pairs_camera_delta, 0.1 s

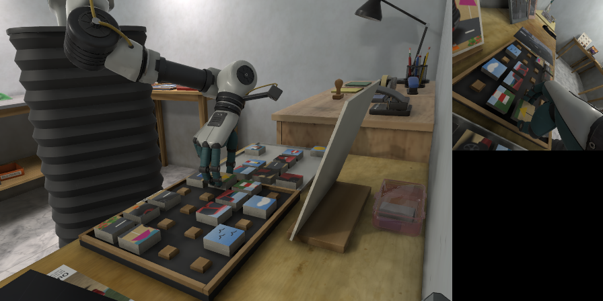R -8 55 683, 5 95 30, -55 28 -79, 40, tips 14 18 124, 24 73 125, 7 74 125, -10 43 56, -22 42 51. Base. Camera 292, -5 -95 -29

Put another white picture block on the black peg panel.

position x=+0 y=+4 z=+1 rotation rx=+0.0 ry=+0.0 rz=-0.2 grip=-12 thumb thumb_x=+1 thumb_y=-1 thumb_z=+0 index index_x=+0 index_y=+1 index_z=+0 middle middle_x=+0 middle_y=+1 middle_z=+0 ring ring_x=+0 ring_y=+0 ring_z=+0 little little_x=+1 little_y=-1 little_z=+1 | base forward=+0 left=+0 turn_left=+0.0
